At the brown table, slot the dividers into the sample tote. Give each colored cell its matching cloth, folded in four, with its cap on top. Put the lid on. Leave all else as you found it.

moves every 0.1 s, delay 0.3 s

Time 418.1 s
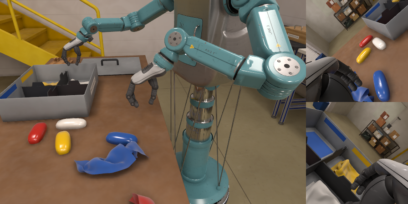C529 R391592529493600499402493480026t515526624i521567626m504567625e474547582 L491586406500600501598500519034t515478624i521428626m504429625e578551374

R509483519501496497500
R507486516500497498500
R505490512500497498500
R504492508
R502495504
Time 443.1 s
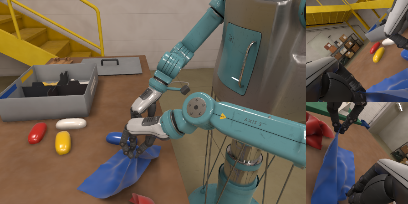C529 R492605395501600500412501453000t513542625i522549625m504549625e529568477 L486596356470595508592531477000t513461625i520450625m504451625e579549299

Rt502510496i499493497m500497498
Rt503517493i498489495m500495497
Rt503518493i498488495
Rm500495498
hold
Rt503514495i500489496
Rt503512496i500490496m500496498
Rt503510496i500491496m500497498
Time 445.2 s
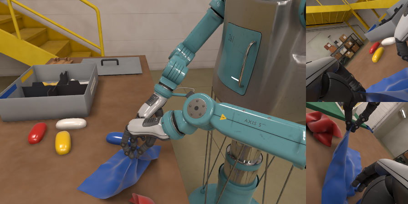C529 R497612395499600499416499446040t515519624i522575626m504574625e531570481 L487597357470595508592531477000t513461625i520450625m504451625e579550300

R501513500
R500511500 L501501500
R500509500
R500507500 L500501501
R500504500
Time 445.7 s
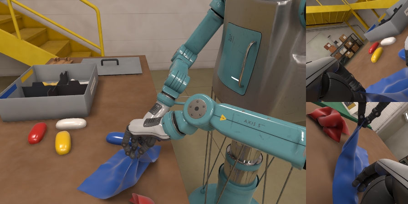C529 R499620395498600499418498442041t515519624i522575626m504574625e534572482 L487598357470595508592531477000t513461625i520450625m504451625e579551300

hold
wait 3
R500501500
R500502500
R500503500
R500503500
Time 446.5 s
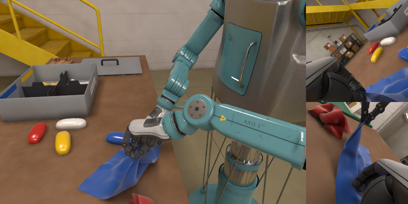C529 R499623395498600499418498442041t515519624i522575626m504574625e535573482 L487598358470595508592531477000t513461625i520450625m504451625e579551300

R500503500
R500503500
R500503500
R500503500
R500503500
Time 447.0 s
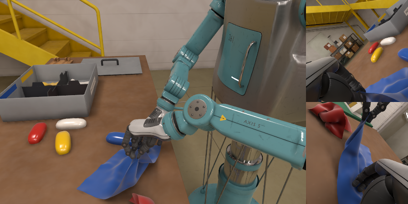C529 R499624395498600499418498442041t515519624i522575626m504574625e535573482 L487598358470595508592531477000t513461625i520450625m504451625e579551300

R500503500i499500500
Rm500501501
R500503501
R500503501
hold
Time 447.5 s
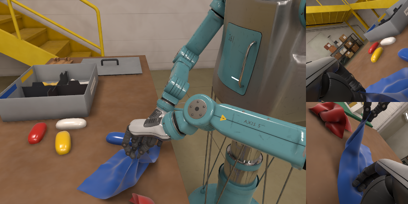C529 R499625395498600499418498442040t515519624i521574625m504574625e536573481 L487598358470595508592531477000t513461625i520450625m504451625e579551300

R500504501
hold
hold
Ri501501500
hold
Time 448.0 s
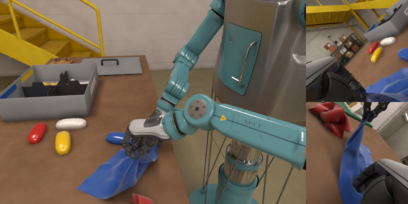C529 R499625395498600499418497442041t515519624i521574625m504574625e536573481 L487598358470595508592531477000t513461625i520450625m504451625e579551300

Rm499502500
R501503501
hold
Rm500501500
hold
hold
hold
hold
Rm501500500
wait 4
Ri500500501
Rm500499501
hold
hold
Ri500501500m499500499
hold
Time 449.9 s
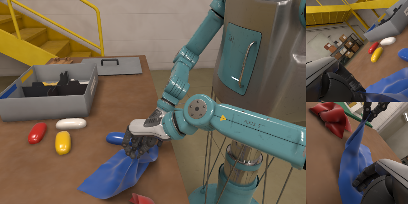C529 R499625395498600499418497443041t515519624i521574626m505575626e536573481 L487598358470595508592531477000t513461625i520450625m504451625e579551300

hold
hold
Ri501501500
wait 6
R501504501500500500500
R501504501499500501500
R501503501499500501500
R501504501499500501500
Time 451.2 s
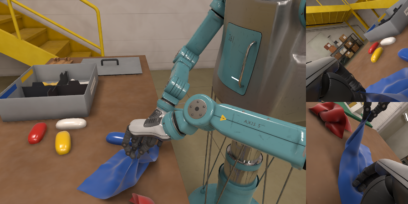C529 R499625395498600499418497443041t515519624i521574625m504574625e536573481 L487598358470595508592531477000t513461625i520450625m504451625e579551300

R501504501499500502500i500501500
hold
R500504501t501500501
R500503501
Ri499500500
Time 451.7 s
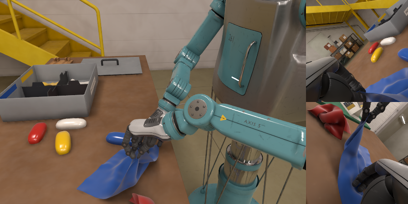C529 R499625395495600496418493443041t515519624i522575625m504574625e537574483 L488598358470595508592531477000t513461625i520450625m504451625e579551300

hold
Ri500499500
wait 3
Rt501504500i500496500m501497500
R500503500t501505500i500495500m501496500
Ri500495500m500496501
Rt500505500i500495500m500496501
R499502501t500505500i500495500m500495500
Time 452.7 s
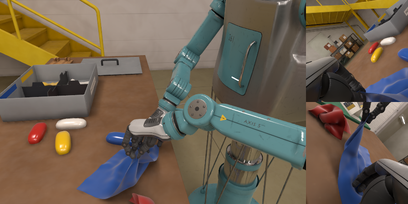C529 R499625395495600496418494443038t515520625i521573625m504573625e537574483 L487598358470595508592531477000t513461625i520450625m504451625e579551300

Rt500506500i500495500m500494500
Rt500506500i500495500m500494500
Rt500506500i500495500m500495500
R500503500t500506500i500494500m500494500
Rt500506500i500494500m500494500
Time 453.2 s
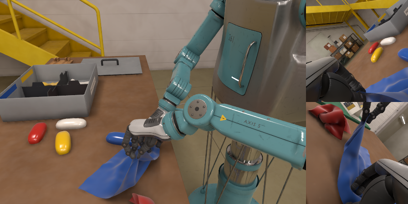C529 R499625395495600496418494443025t515525625i521565626m504565626e537574483 L487598358470595508592531477000t513461625i520450625m504451625e579551300

Rt501507500i500494500m500494500
R499503501t501508499i500494499m500494499
Rt501508499i500494499m500494499
Rt500507499i500494500m500495500
Rt500505500m500495500
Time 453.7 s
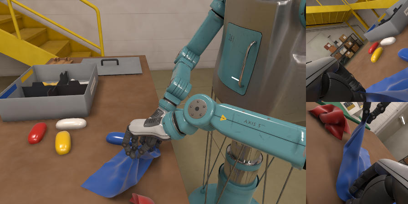C529 R499625395494600496418493443010t515532625i521557626m504557626e537574483 L487598358470595508592531477000t513461625i520450625m504451625e579551300

Rt500505500i500494499m500495500
R500503501500500500500t500507499i500494498m500495499
Rt500506499m500498499
Rt501513496i499491497m500495498
Rt502520492i498486494m501493496
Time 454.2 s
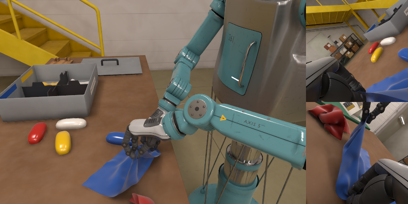C529 R499625395494600496418493443000t515538626i522551626m504551626e537574483 L487598358470595508592531477000t513461625i520450625m504451625e579551300

Rt502523491i497484494m501492496
hold
Rm500492496
hold
Ri495488495
R500503501
hold
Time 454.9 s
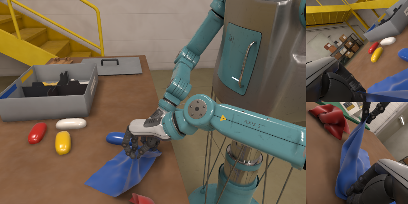C529 R499625395494600496418493443000t515538625i525548625m504550626e537574483 L487598358470595508592531477000t513461625i520450625m504451625e579551300

Ri494491496
hold
Ri495490495
Ri498488495
Ri500487494
hold
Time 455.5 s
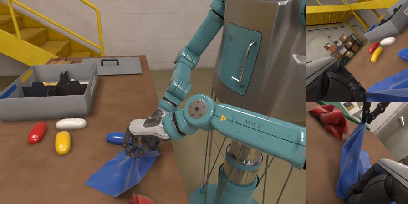C529 R499625395494600496418493443000t512539625i521548625m503551626e537574483 L487598358470595508592531477000t513461625i520450625m504451625e579551300

hold
hold
hold
Ri497489495
hold
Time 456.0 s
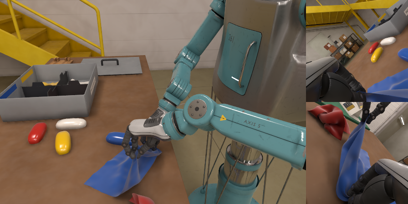C529 R499625395494600496418493443000t512539625i523547625m503552627e537574483 L487598358470595508592531477000t513461625i520450625m504451625e579551300

R500502501
R500501501
R500500501
R499498501
R499496501
R498494501
R498492501
R498491501
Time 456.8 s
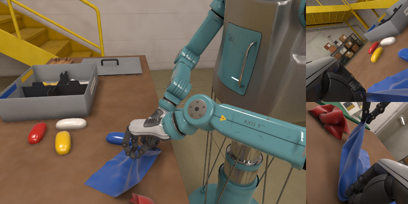C529 R499625395494600496418493443000t513540625i525546624m503552627e537574483 L487598358470595508592531477000t513461625i520450625m504451625e579551300

R499489501
R498486501
R497484501
R497483501
R497482501
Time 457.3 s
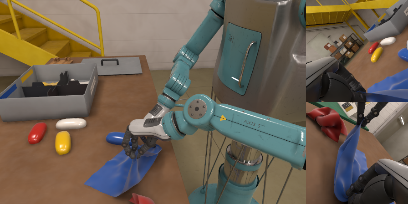C529 R498620396494600496418493443000t513540625i525546624m503552627e536573484 L487598358470595508592531477000t513461625i520450625m504451625e579551300

R497482501
R498485501
R499489501
R499494500
hold
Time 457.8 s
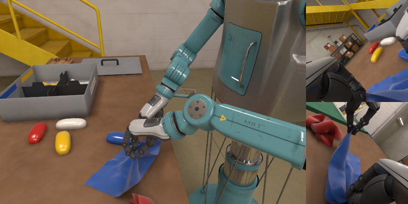C529 R497611396494600496418493443000t513540625i525546624m503552627e533571484 L487598358470595508592531477000t513461625i520450625m504451625e579551300

hold
hold
R499497501 L500498500499500499500
R497494502500501501500 L499495499
R495490503499502501500 L498491499500499499500
R495488503499503501500e494496502 L498488499500498499500
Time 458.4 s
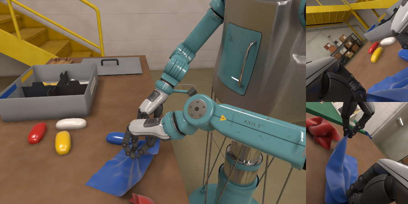C529 R496608396494600496418493443000t513540625i525546624m503552627e532571484 L487598358470595508592531477000t513461625i520450625m504451625e579551300

R494484504499504501500 L497486499500498499500
R492481505500504501500 L496483498500498498500
R490477506500505501500 L495479498500497498500
R489474507499505501500 L495477498499496498500
R489473507499505502500 L495477498499496498500
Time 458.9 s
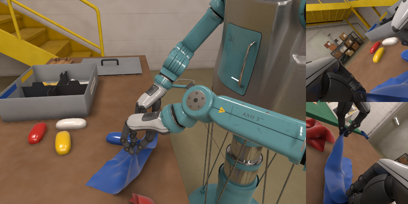C529 R494603398492600495416491446000t513540625i525546624m503552627e530569485 L487593357471596506593529479000t513461625i520450625m504451625e577549300

R488473508499506502500 L494476498499496498500
R488473507499506502500 L494476499500497498500e487490499
R488473507499505502500 L494476500500497498500
R488472507499504502500 L493477501500497498500
R488473507499504501500 L492477503500497499500
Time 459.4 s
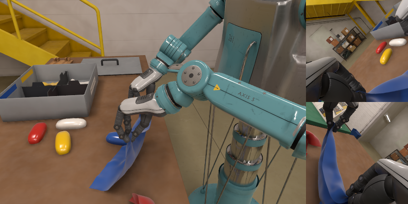C529 R488589401489599494412488454000t513540625i525546624m503552627e527566485 L484582356475597504595526485000t513461625i520450625m504451625e572546299

R487474507500504501500e488487499 L491477504499497499500
R486474507500503502500 L491477505499497499500
R486474507500503502500 L491478505500497499500
R486474507499503502500 L492478505500498499500
R486474507499503502500 L492478506500498499500
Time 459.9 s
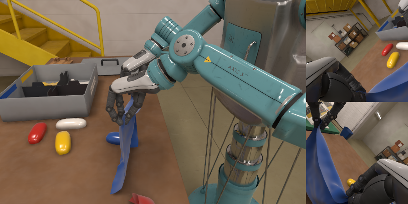C529 R482575405486599494409485462000t513540625i525546624m503552627e522561484 L480569357477597502597523490000t513461625i520450625m504451625e564542301

R486474508499503502500 L491479507500498499500
R486475509500503502500 L491482509500497499500
R486477510500503501500 L491484512
R485481513500502501500 L491488515500498500500
R485485518499502501500 L491491518
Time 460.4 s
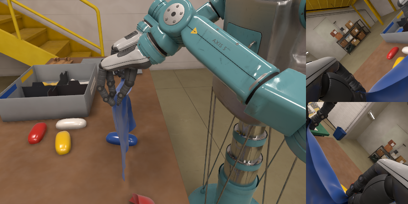C529 R474561409482598493408481467000t513540625i525546624m503552627e517555483 L476558360479598501598521494000t513461625i520450625m504451625e555540305

R485490522 L491494521500499500500
R486493524500502500500 L490495522500499500500
R487495523 L491496520500498500500
R488496521e499495517 L493496517
R490497517500501500500e499495515 L494497514
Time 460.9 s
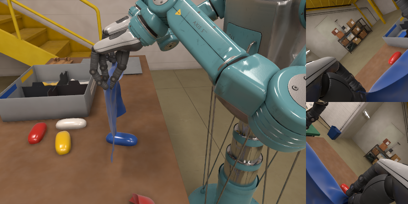C529 R467552417480598493407479471000t513540625i525546624m503552627e514551487 L471552368480598500598520497000t513461625i520450625m504451625e545539312

R492497514 L495497512
R494497510 L496498509
R496498507 L497499506
R497499504 L498500503500499500500
hold
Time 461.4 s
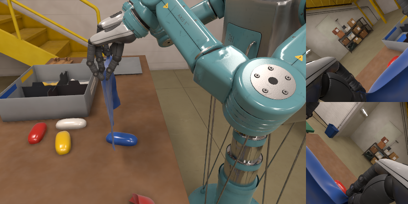C529 R461550427480598494406479473000t513540625i525546624m503552627e513548495 L468550377480598500598520499000t513461625i520450625m504451625e538538320

hold
hold
hold
hold
hold
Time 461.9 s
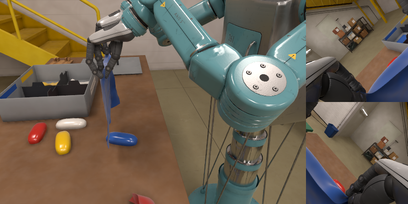C529 R460550429480598494406479472000t513540625i525546624m503552627e514548496 L467550379480598500598520500000t513461625i520450625m504451625e537538322

hold
hold
hold
hold
hold
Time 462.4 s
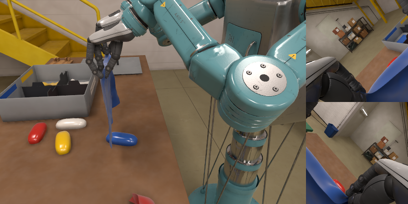C529 R460550429480598494406479473000t513540625i525546624m503552627e514548496 L467550379480598500598520500000t513461625i520450625m504451625e537538322

hold
B500497500
B498488500
B496476500
B494464499
B492454498
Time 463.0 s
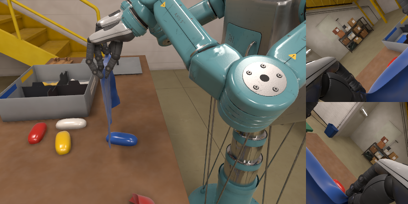C529 R460550429480598494406479473000t513540625i525546624m503552627e513548497 L467550379480598500598520500000t513461625i520450625m504451625e537538322

B490447499
B489441499
B489438499
B489438498
B490440498
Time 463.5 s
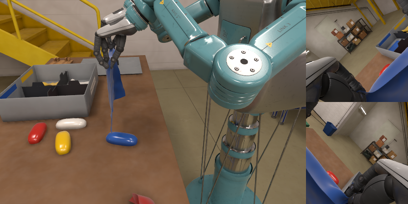C529 R460550451480598494406479473000t513540625i525546624m503552627e514548518 L467550400480598500598520499000t513461625i520450625m504451625e537538343

B491444499
B492451499
B493460499
B494471499
B497483500
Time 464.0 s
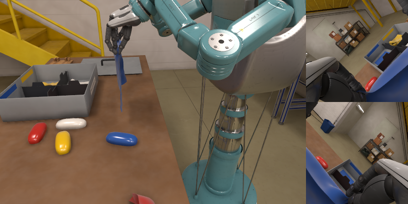C529 R461550486480598494406479473000t513540625i525546624m503552627e516548552 L468550435480598500598520499000t513461625i520450625m504451625e537538377

hold
hold
hold
hold
hold
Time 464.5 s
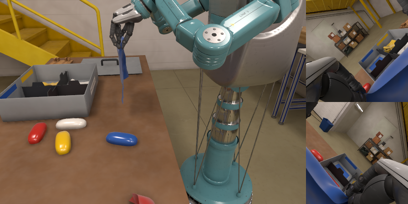C529 R462550500480598494406479474000t513540625i525546624m503552627e516548566 L469550450480598500598520499000t513461625i520450625m504451625e538538392

hold
hold
hold
hold
hold
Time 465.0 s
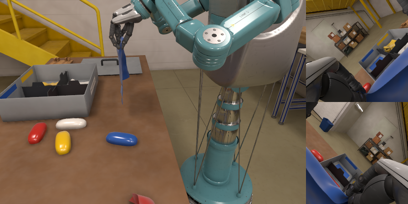C529 R462550500480598494406479474000t513540625i525546624m503552627e516548566 L468550449480598500598520499000t513461625i520450625m504451625e538538391

hold
hold
R502501500 L502501500
R505501501500500501500 L505501500500500501500
R508502501 L508502500
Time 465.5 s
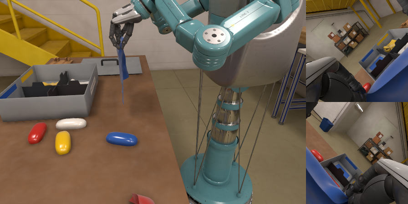C529 R462550500480598494406479474000t513540625i525546624m503552627e516548566 L468550449480598500598520499000t513461625i520450625m504451625e538538391

R511503501499500501500 L511503501500500501500
R514505501499500502500 L514504501500500502500
R516505502 L516505501500499503500
R519505502500500503500 L519505501500499503500
R521506502499500503500 L521506502500500503500
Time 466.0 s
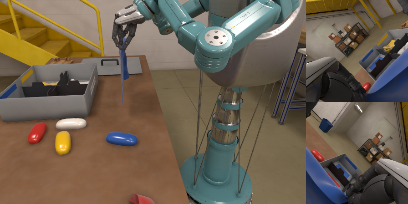C529 R465550500479598494406478474000t513540625i525546624m503552627e518550567 L471551449478598500598522498000t513461625i520450625m504451625e539539390

R522507503499500503500 L522506502500500503500
R521507503499500503500 L522507502500499503500
R519509502500500503500 L520508501500499502500
R517511502500499502500 L517510501500500502500
R512515501 L512514501
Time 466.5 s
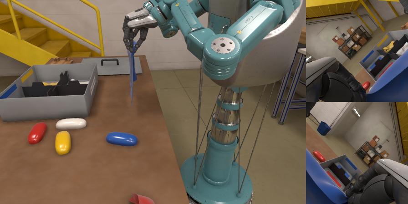C529 R475553501474596492407473474000t513540625i525546624m503552627e522555571 L481553450473596500596527499000t513461625i520450625m504451625e544543387

R506518501 L507518501
R499519500 L501520500e507505497
R493518499500500498500 L495519499500500498500
R488517498501500497500 L489517498500500497500
R484516497501500497500 L484515498500500497500
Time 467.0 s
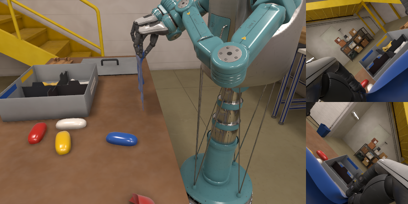C529 R482560502471595491409469473000t513540625i525546624m503552627e528559574 L489560450469595500595531500000t513461625i520450625m504451625e549548385

R483515497501500497500e497497498 L483515497500500497500
R483514497501500497500 L482515497500500496500
R483514498501500497500 L482514497500500496500
R483514497501500496500 L482514498500500497500
R482514498501500497500 L483514498500500497500
